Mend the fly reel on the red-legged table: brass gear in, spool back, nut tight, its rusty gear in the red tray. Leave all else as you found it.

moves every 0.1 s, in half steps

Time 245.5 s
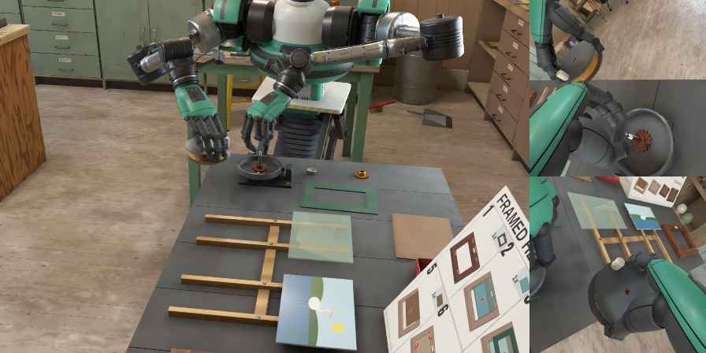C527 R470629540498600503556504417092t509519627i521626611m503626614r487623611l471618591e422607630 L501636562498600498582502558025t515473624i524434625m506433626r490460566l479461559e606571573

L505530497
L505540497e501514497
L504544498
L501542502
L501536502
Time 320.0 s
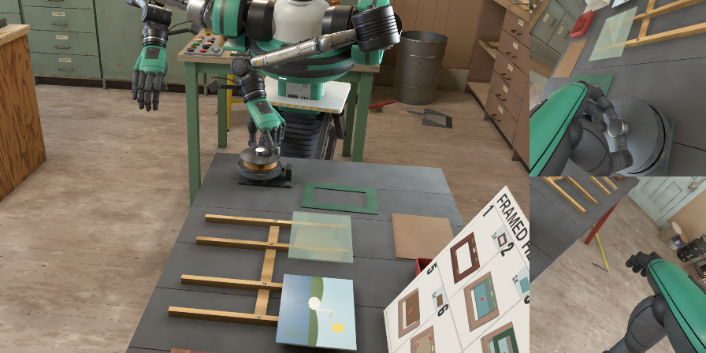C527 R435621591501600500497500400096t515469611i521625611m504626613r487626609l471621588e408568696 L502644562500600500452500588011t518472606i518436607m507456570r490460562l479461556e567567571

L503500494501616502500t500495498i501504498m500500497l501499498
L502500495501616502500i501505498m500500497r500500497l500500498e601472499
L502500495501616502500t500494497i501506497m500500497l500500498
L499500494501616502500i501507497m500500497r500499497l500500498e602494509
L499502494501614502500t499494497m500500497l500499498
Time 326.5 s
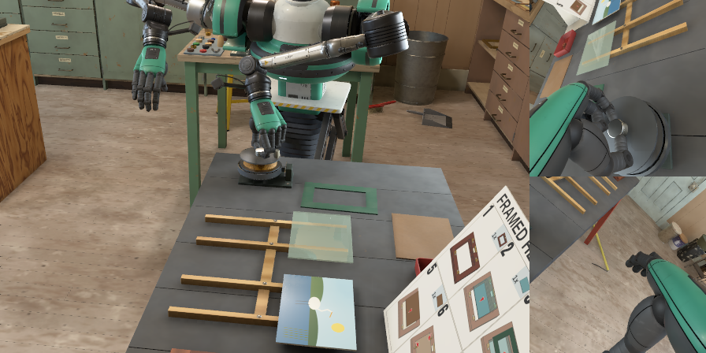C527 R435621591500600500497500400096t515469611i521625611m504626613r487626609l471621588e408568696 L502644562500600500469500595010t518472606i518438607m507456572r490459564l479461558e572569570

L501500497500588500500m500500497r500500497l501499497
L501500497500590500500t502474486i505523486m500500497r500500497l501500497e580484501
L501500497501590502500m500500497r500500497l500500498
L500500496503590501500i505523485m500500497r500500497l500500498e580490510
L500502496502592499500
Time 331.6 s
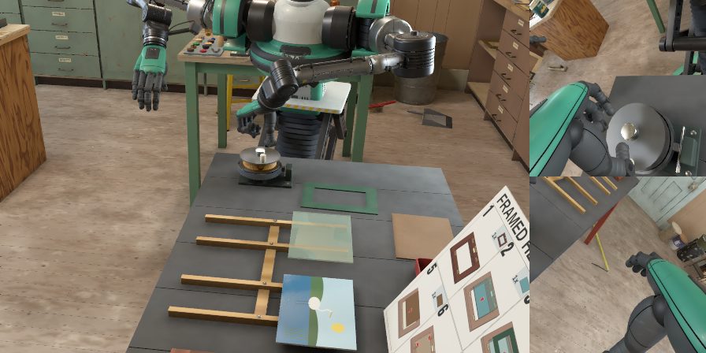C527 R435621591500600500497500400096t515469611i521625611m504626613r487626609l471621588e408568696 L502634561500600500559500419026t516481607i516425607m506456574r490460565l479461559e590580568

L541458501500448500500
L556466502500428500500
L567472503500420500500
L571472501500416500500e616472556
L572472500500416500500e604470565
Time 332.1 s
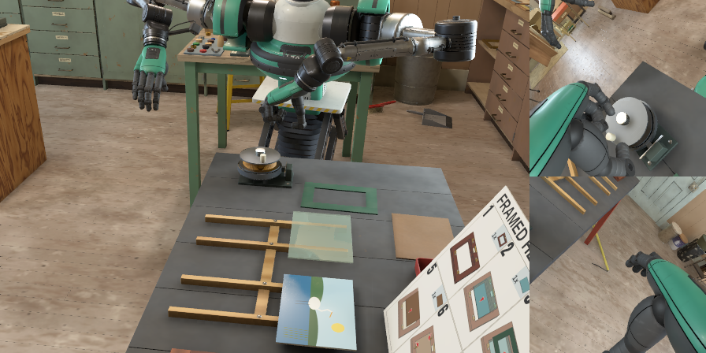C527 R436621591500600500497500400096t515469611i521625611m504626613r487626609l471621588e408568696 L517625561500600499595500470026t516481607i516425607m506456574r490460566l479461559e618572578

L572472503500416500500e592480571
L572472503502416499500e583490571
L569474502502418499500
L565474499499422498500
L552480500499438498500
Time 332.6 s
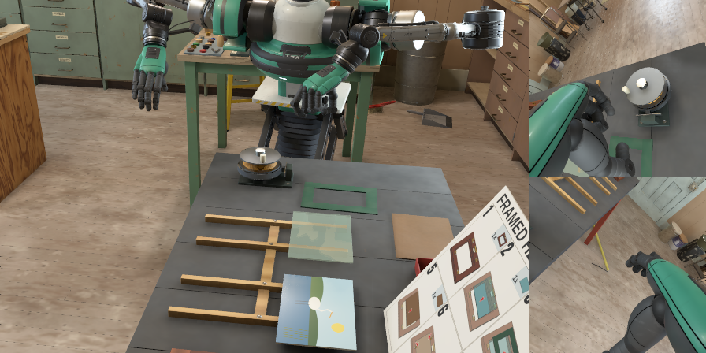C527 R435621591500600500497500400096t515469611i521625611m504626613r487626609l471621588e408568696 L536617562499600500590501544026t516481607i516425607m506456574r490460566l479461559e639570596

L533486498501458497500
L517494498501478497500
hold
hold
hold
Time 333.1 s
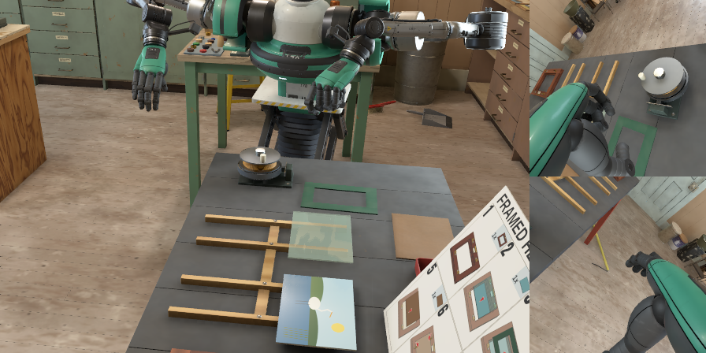C527 R435621591500600500497500400096t515469611i521625611m504626613r487626609l471621588e408568696 L540616562500600500579500561026t516481607i516425607m506456574r490460566l479461559e642571600

hold
hold
hold
hold
hold
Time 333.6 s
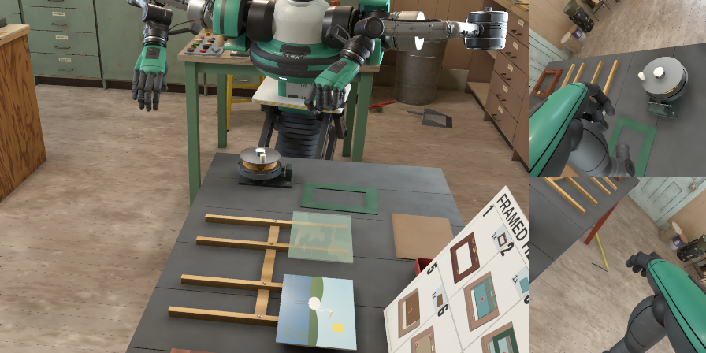C527 R435621591500600500497500400096t515469611i521625611m504626613r487626609l471621588e408568696 L540616562500600500580500561026t516481607i516425607m506456574r490460566l479461559e642571599

hold
hold
hold
hold
hold
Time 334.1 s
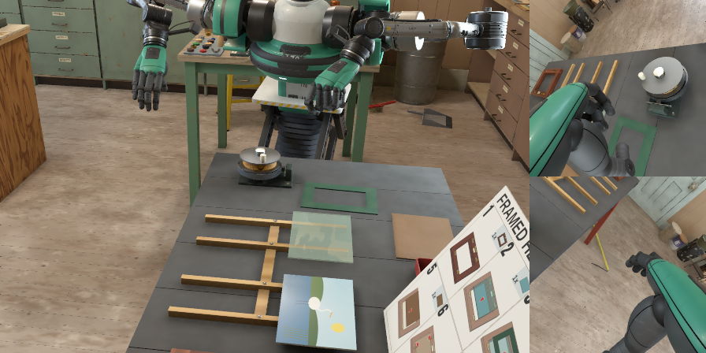C527 R435621591500600500497500400096t515469611i521625611m504626613r487626609l471621588e408568696 L540616562500600500580500561026t516481607i516425607m506456574r490460566l479461559e642571599

done
